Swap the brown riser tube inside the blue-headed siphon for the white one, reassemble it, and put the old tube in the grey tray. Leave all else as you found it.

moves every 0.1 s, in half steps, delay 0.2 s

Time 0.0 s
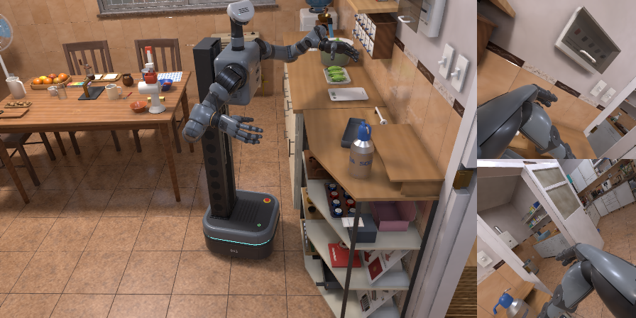C534 R498683571593529523525497403096t517487622i529606624m506607625r482607621e425729647 L610666697513530405401505488096t517513622i529394624m506393625r482393621e555699812

hold
E490499
E466497
E432495
E400492
E378490
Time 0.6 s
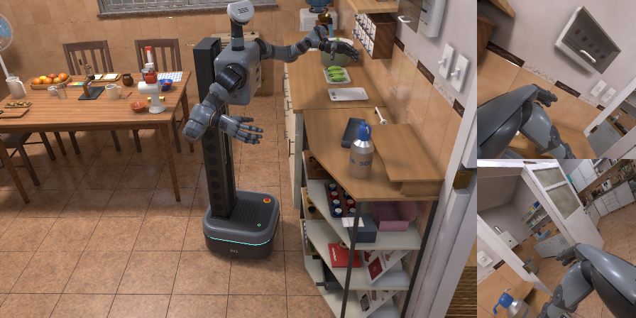C534 R498683571593529523525497403096t517487622i529606624m506607625r482607621e425729647 L610666697512530405401505488096t517513622i529394624m506393625r482393621e555699812

E373490
E384491
E410493
E446496
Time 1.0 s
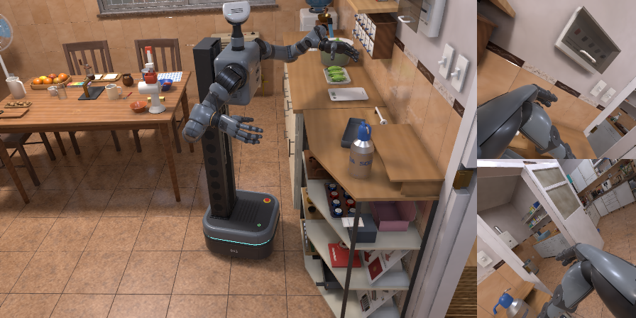C534 R498683570593529523525497403096t517487622i529606624m506607625r482607621e425729647 L610666697512530405401505488096t517513622i529394624m506393625r482393621e555699812

hold
hold
hold
hold
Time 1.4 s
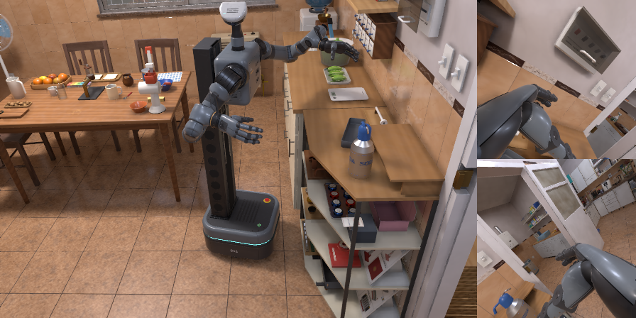C534 R498683571593529523525497403096t517487622i529606624m506607625r482607621e425729647 L610666697512530405401505488096t517513622i529394624m506393625r482393621e555699812

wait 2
E502500
E517500
E543501
E575503
E606504
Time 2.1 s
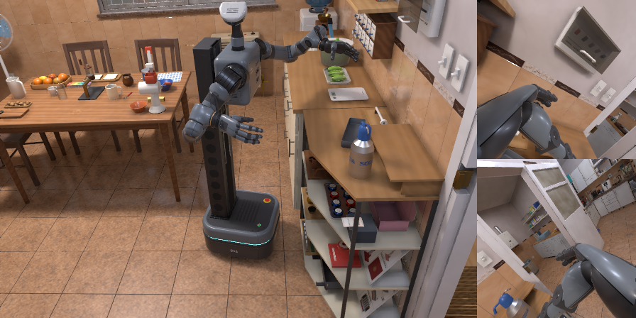C534 R498683571593529523525497403096t517487622i529606624m506607625r482607621e425729647 L610666697512530405401505488096t517513622i529394624m506393625r482393621e555699812

E631505
E646505
E652506
E646506
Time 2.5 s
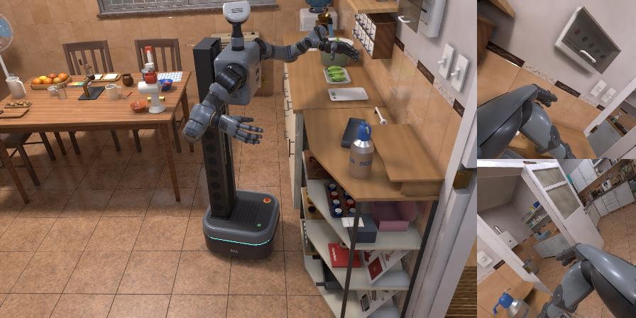C534 R498683570593529523525497403096t517487622i529606624m506607625r482607621e425729647 L610666697512530405401505488096t517513622i529394624m506393625r482393621e555699812

E631505
E607504
E575502
hold
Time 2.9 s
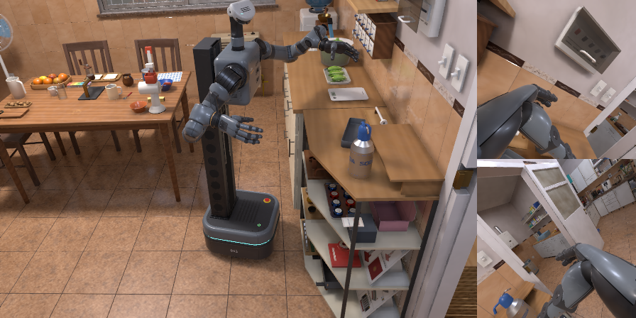C534 R498683571593529523525497403096t517487622i529606624m506607625r482607621e425729647 L610666697512530405401505488096t517513622i529394624m506393625r482393621e555699812

hold
hold
hold
hold
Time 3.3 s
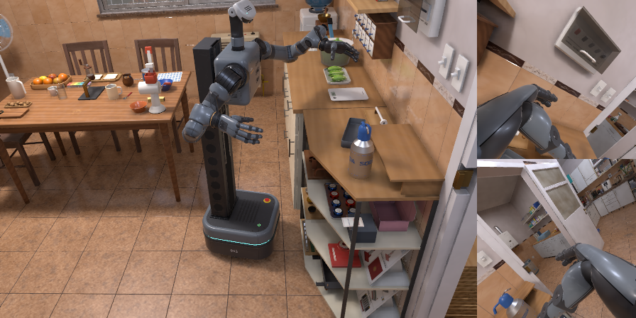C534 R498683571593529523525497403096t517487622i529606624m506607625r482607621e425729647 L610666697512530405401505488096t517513622i529394624m506393625r482393621e555699812

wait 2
R500496500 L500496500
R500486500e500486500 L500486500e500486500
R500470500e501468502 L500470500e498468501
R500456500e500456500 L500456500e500456500
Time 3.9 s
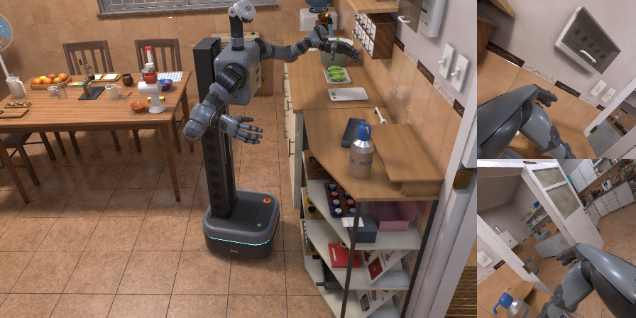C534 R498683571593529523525497403096t517487622i529606624m506607625r482607621e425729647 L610666697512530405401505488096t517513622i529394624m506393625r482393621e556699812

R498450501e498454496 L498450501e502454499
R498448501e497454495 L498448501e504454498
R500458500e500458500 L500456500e500458500
R502472499e503464507 L502472499e495464503
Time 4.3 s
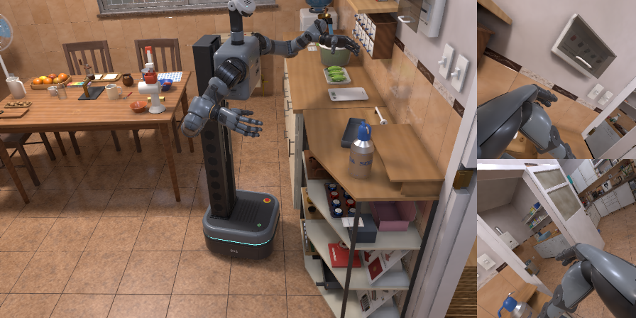C534 R498676570593529523525497403096t517487622i529606624m506607625r482607621e425721646 L610659697512530405401505488096t517513622i529394624m506393625r482393621e556691811

L500488500
hold
hold
hold
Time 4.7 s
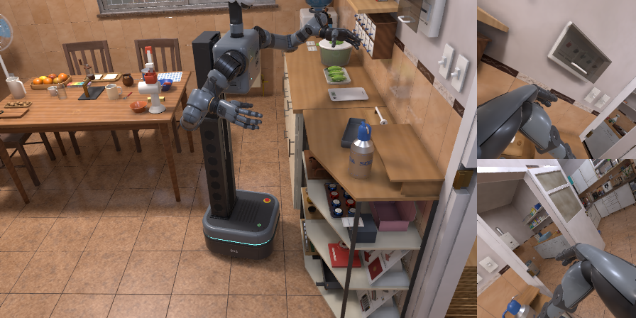C534 R498668570593529523525497403096t517487622i529606624m506607625r482607621e425713647 L610650697512530405401505488096t517513622i529394623m506393625r482393621e555683812

hold
R498498501 B500500499
B498500494
B494500484
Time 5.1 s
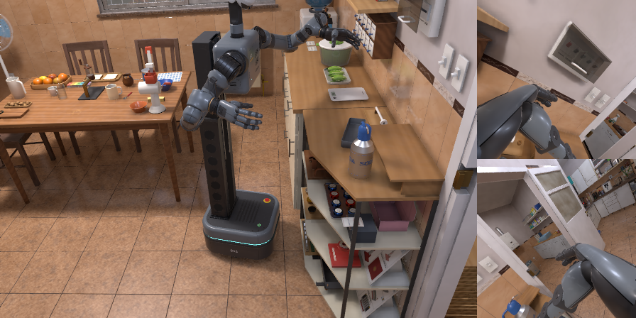C534 R498668570593529523525497403096t517487622i529606624m506607625r482607621e425714647 L610651697512530405401505488096t517513622i529394623m506393625r482393621e555683812

B489500471
L495498498 B485501460
R491500500 B482501450
R493500500 L496498498 B479501443
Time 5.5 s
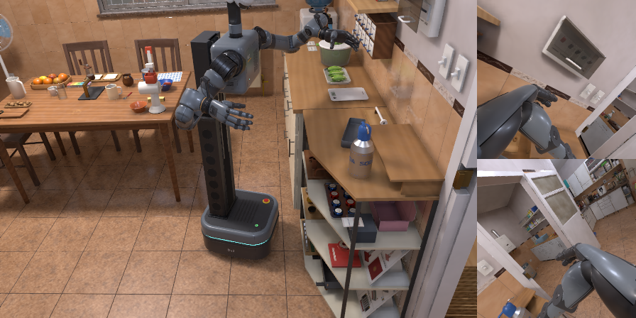C534 R487668570594529518519497402096t517487622i529606624m506607625r482607621e419714650 L606651690507530405400504494096t517513622i529394623m506393625r482393621e557683809

B476501436
L500500500 B473502430
R497498502 B471502424
B470502422
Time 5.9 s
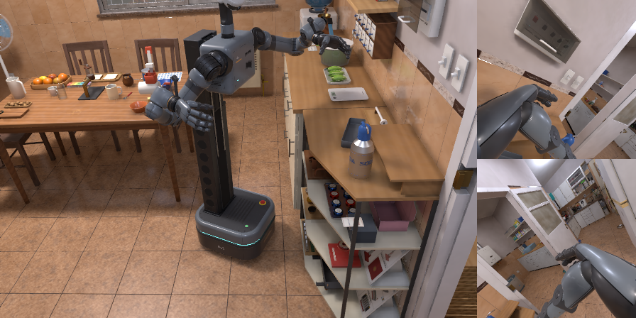C534 R451668572596529501502497400096t517487622i529606624m506607625r482607621e400714662 L589651669490530405401505512096t517513622i529394623m506393625r482393621e563683796

B470502422
B470502420
B471502422
L502500501 B472502426
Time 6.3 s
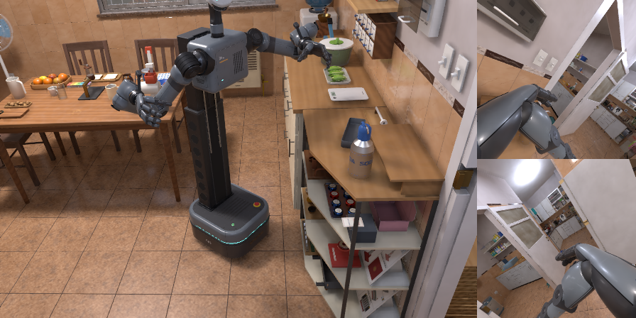C534 R405668586593529478478497402096t517487622i529606623m506607625r482607621e377714685 L562651647468530410406505535096t517513622i529394623m506393625r482393621e566683777

B473502430
B476502437
B479502446
R505500498 L504500500 B483501455
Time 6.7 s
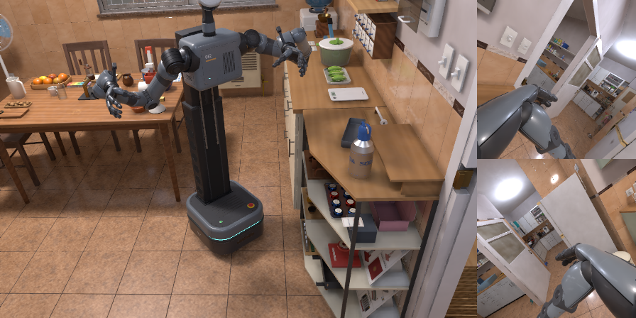C534 R366668608586529458457497410096t517487622i529606623m506607625r482607621e361714711 L532651633449530419416505555096t517513622i529394623m506393625r482393621e565683758

B486501465
L507502498 B490501474
B494501484
R503500497 L504500501 B499501494
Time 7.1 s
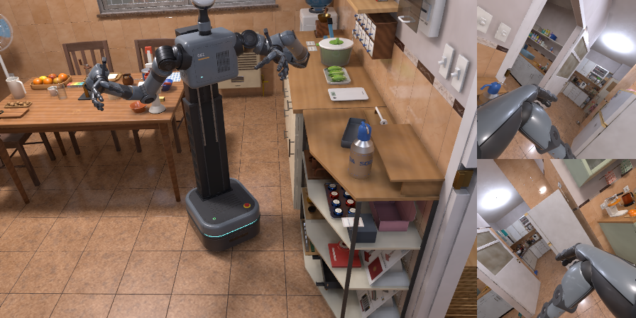C534 R346668625580529447446497416096t517487622i529606623m506607625r482607621e353714729 L514650628439530427424505565096t517513622i529394623m506393625r482393621e563683747

B507501493
B518500484
R504500495 B529500472
L501506488 B540499461
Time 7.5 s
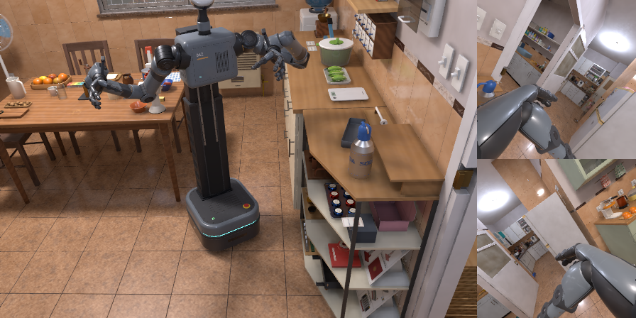C534 R344668627579528446444497417096t517487622i529606624m506607625r482607621e353714732 L512650628438530428425505566096t517513622i529394623m506393625r482393621e563683744

L499504489 B549498453
R497502493 L498502491 B556497446
B562497444
B565496442
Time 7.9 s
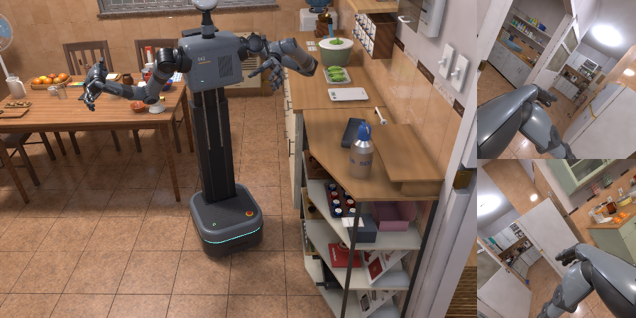C534 R339668621572529437435497424096t517487622i529606623m506607625r482607621e358714725 L506650601430530436434505575096t517513622i529394623m506393625r482393621e569683717

R500502500 B567496440
L498502496 B565496441
B563496446
B559497449
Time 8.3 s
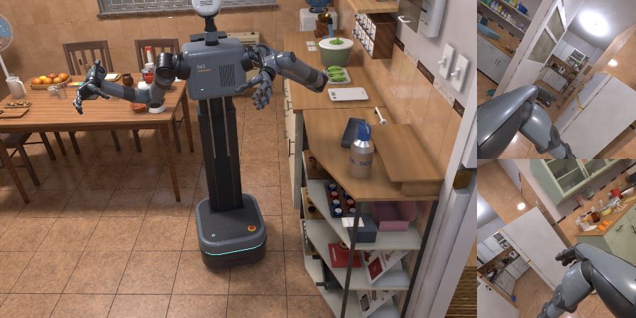C534 R329668613560529425423497437096t517487622i529606623m506607625r482607621e367714713 L491651565420530449448505585096t517513622i529394623m506393625r482393621e572683668

B552497455
B543498463
B534498472
L501496508 B523499483
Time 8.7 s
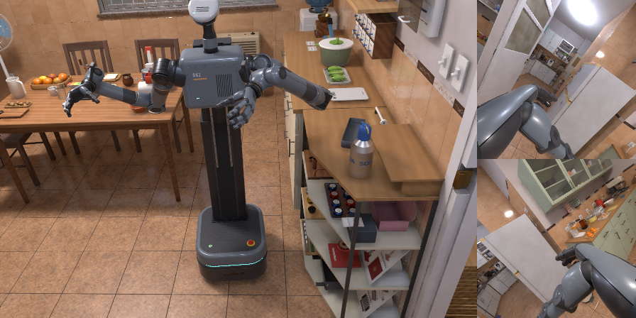C534 R320668607548529417414497449096t517487622i529606623m506607625r482607621e372714701 L472651535413530462461504592096t517513622i529394623m506393625r482393621e568683625

R501496506 L504496509 B512499491
B504499501
B501499508
B501499515
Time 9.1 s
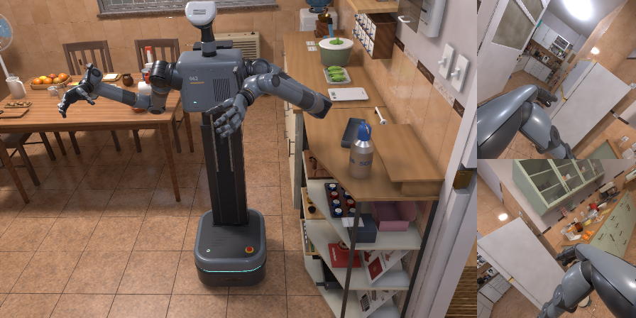C534 R317668605544529415412497453096t517487622i529606623m506607625r482607621e374714695 L465651526411530466466504594096t517513622i529394623m506393625r482393621e565683607

B503499521
R501502494 L501502496 B504499528
B505499536
L504500499 B506499543
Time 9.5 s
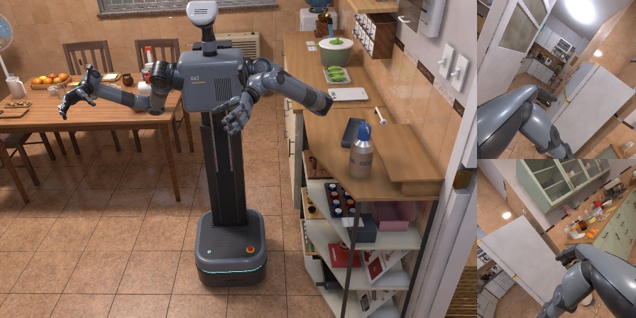C534 R320668599548529417414497449096t517487622i529606623m506607625r482607621e373714692 L472650527413530461461505592096t517513622i529394623m506393625r482393621e567683610

R502498502 B507499548
B508500554
R502500498 B509500560
B510500566
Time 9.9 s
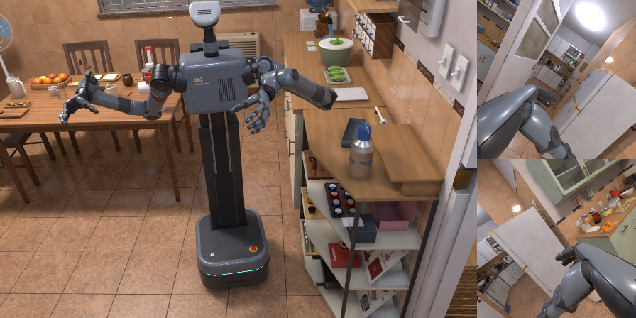C534 R330668579558529424421497439096t517487622i529606623m506607625r482607621e371714679 L490650528418530451450505586096t517513622i529394623m506393625r482393621e573683622

L502500500 B511500570
B511500575
R502498500 B512500579
B512500582
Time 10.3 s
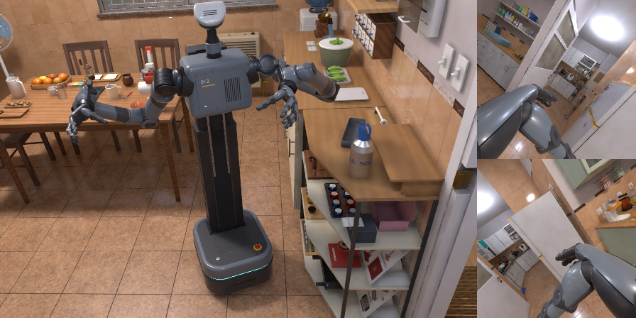C534 R350668552572529436434497425096t517487622i529606623m506607625r482607621e370714660 L517650533429530436434505575096t517513622i529394623m506393625r482393621e580683641

B513500585
B513500588
R502500501 L502500501 B513500589
B513500590
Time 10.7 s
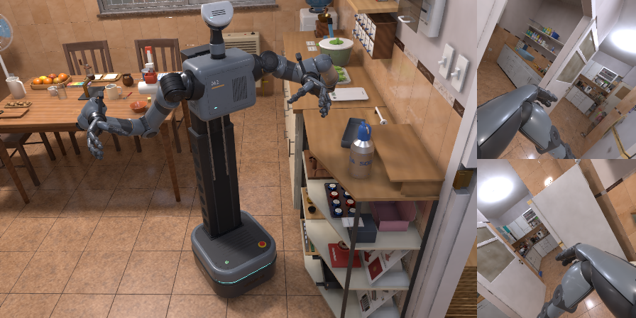C534 R380668526585529455454497411096t517487622i529606623m506607625r482607621e375714636 L547650547446530421418505558096t517513622i529394623m506393625r482393621e583683665

B514501590
B514501591
B513501589
B513501588
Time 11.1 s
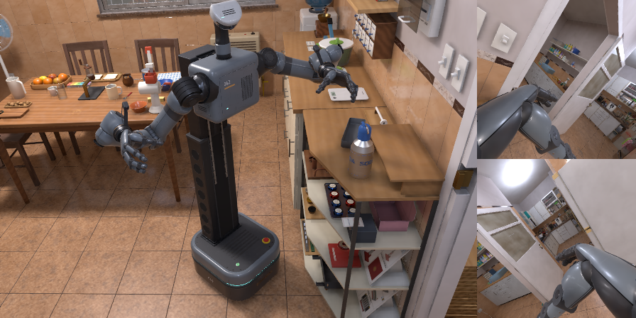C534 R419668507593529478478497403096t517487622i529606623m506607625r482607621e386714611 L575650569468530410406505535096t517513622i529394623m506393625r482393621e580683693

B513501585
B513501582
B512500578
B511500573
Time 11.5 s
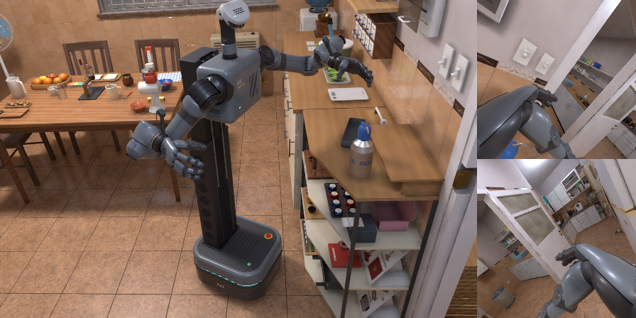C534 R460668498596529502502497400096t517487622i529606623m506607625r482607621e403714591 L596650596491530405401505511096t517513622i529394623m506393625r482393621e570683718

B510500569
B510500565
B509500559
B508500553
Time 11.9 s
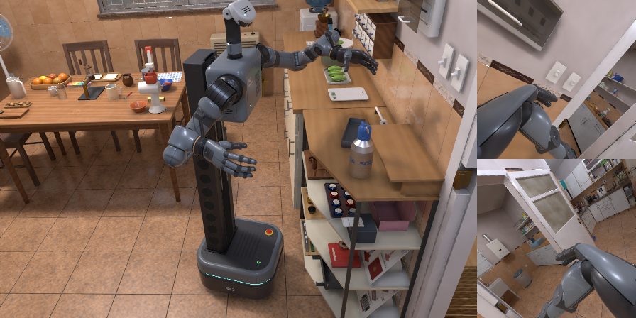C534 R495668498593529521523497403096t517487622i529606623m506607625r482607621e420714577 L608650623511530405401505490096t517513622i529394623m506393625r482393621e557683737

R497500499 L499500498 B508500547
B507500540
R497500499 L499500498 B505500533
B504500526
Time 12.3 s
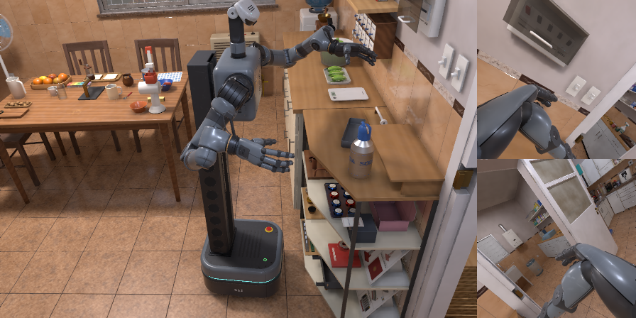C534 R520668503589529535537497407096t517487622i529606623m506607625r482607621e435714570 L614650643525530408403505476096t517513622i529394623m506393625r482393621e545683749

L498498499 B503500518
R496500499 B502500510
L500500498
L500500498
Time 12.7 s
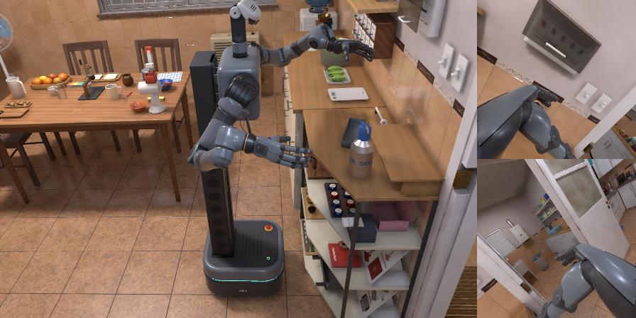C534 R531668507587529541543497410096t517487622i529606623m506607625r482607621e443714567 L615650652531530410405505469096t517513622i529394623m506393625r482393621e538683754

hold
hold
hold
hold
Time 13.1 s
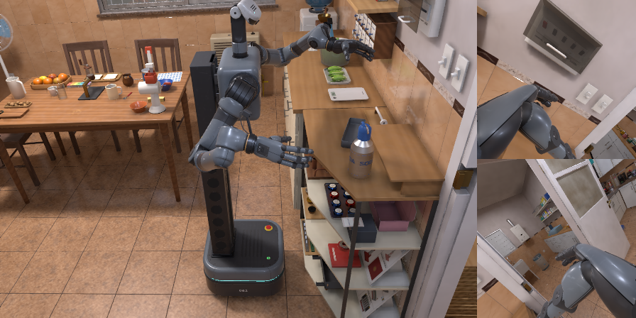C534 R532668507586529542544497410096t517487622i529606623m506607625r482607621e444714567 L615650653532530410405505468096t517513622i529394623m506393625r482393621e538683755

R510498506515490502500t500503501i500497501m500497500r500497500 L497508503481508523500
R521496511534482504500t500508502i499492501m500491500r501491500 L495518505460514549500
R532498515549476507500t500511502i499489501m500488500r501488500 L494528508447518569500
R540498519560470510500t500510501i499488500m500488500r501489500 L490534509440522581500e486560475
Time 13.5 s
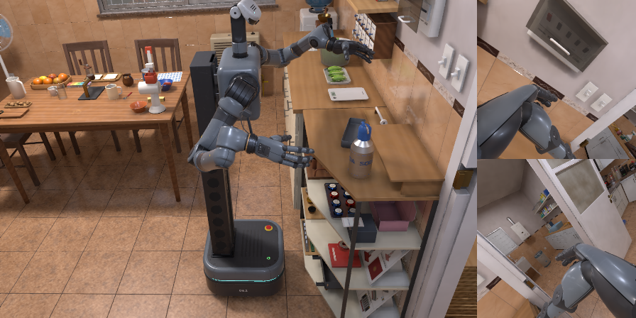C534 R533668508584526548548505412096t517488622i529604624m506606625r482605621e444713565 L614651653525525406404491472096t517513622i529394623m506393625r482393621e538684754

R547498525569468512500t500512500i499489500m500488500r501488500 L488534511439522587500e485564471
R555498530578468516500t500510500i500495500m500495500r500495500 L486536510440520591500e482558469
R558500535585470518500t500503500i500495500m500495500r500495500 L483538508445518594500e481550472
R561502539590472521500t500503500m500497500r500497500 L481538507447516595500
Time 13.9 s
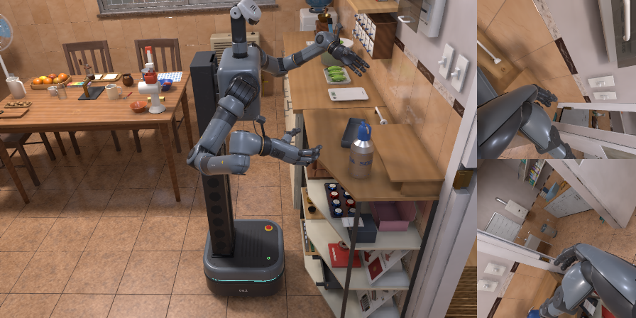C534 R541666513570503572563546437071t517502624i527589625m506590625r484590621e445707553 L611657655506490401427431503096t517513622i529394623m506393625r482393621e535695750

R564504542593474525500t500507500i500495500 L481536507452514596500
R565504548593476527500t500500499i500499500 L481536505456514597500
R568506551596478530500t500502500i500497500m500498500 L483536504461512600500
R569506553596480532500t500498500i500501500m500499500 L484532504465508601500
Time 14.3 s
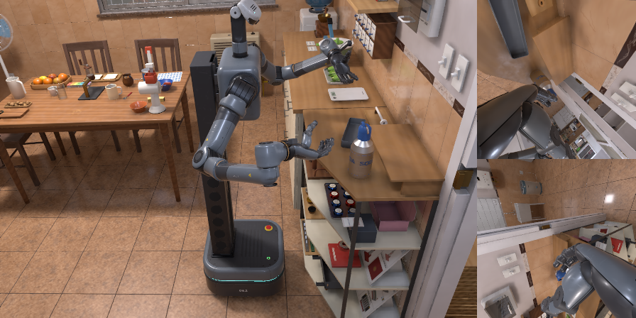C534 R554665522557462573559580496061t517509624i527585625m506587625r484587621e452704544 L607664657515459410491409540096t517513622i529394623m506393625r482393621e530705745

R571506555597482534500e527524508 L484530500468506605500
R569506555597486534500e522526515 L485528499472506604500
R568506558595488536500 L489528499476504605500
R568506558596488538500 L491528498481504606500
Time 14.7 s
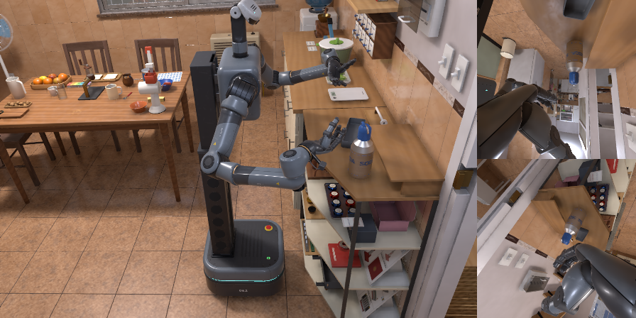C534 R570666533561433541536570562062t517507624i527585625m506586625r484586621e460708543 L605671657545460420555443560096t517513622i529394623m506393625r482393621e525710743

R568504558594490539500 L495526495483502605500
R568504558594492541500 L497526495485500607500
R563506557591496545500 L498526492487498608500
R561504555588498546500 L500528490490496610500
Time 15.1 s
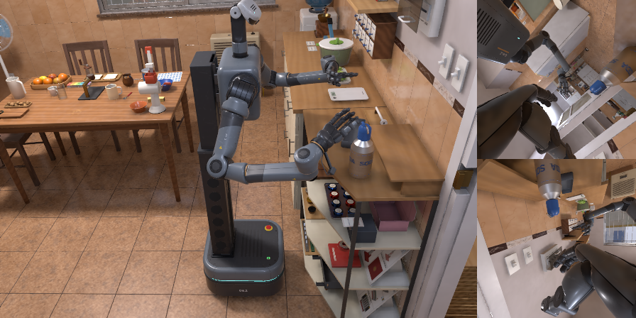C534 R584667542576435503517525595062t517507624i527586625m506586625r484586621e464715548 L604677657563487423577500563096t517513622i529394623m506393625r482393621e521710745

R556504552584500547500 L501530487492494609500
R554506551580502550500 L504532484494492609500e509462529
R550506552574504552500 L503534481493488607500
R547506550573506552500 L503536479493482607500
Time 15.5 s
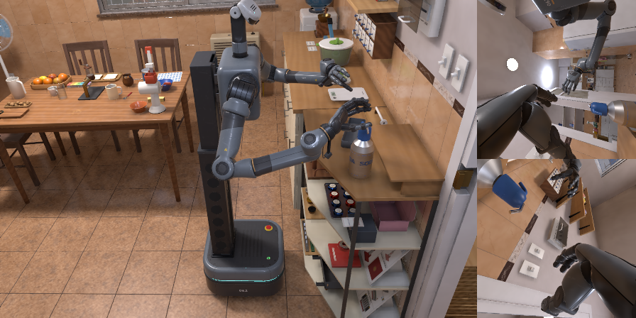C534 R600670554594481472518459589062t517507624i527586625m506586625r484586621e467718551 L604686655554538425542565563096t517513622i529394623m506393625r482393621e521704751

R541508548566506552500e565470445 L503540477491476605500
R537510549561506555500e581464443 L502546473488468604500
R531512550554506559500e591454445 L499550469483458599500
R525512550546506561500e598448453 L496552466479448590500
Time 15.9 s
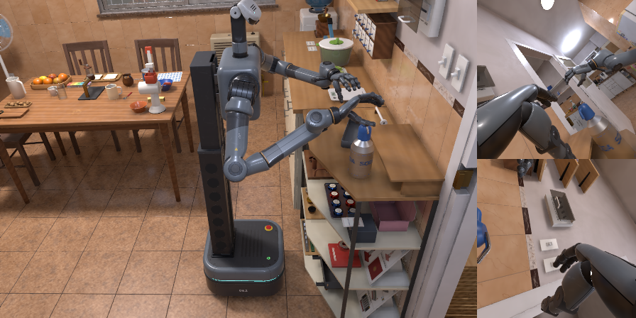C534 R610674565590534472544431557062t517507624i527586625m506586625r484586621e478713541 L604696650522565427471576559096t517513622i529394623m506393625r482393621e525693758

R516512550540506562500 L492556459476438580500
R510514549534504564500 L489558453475434568500
R504520550530504565500 L482560445477432557500
R498524552524504564500 L480560435479432548500
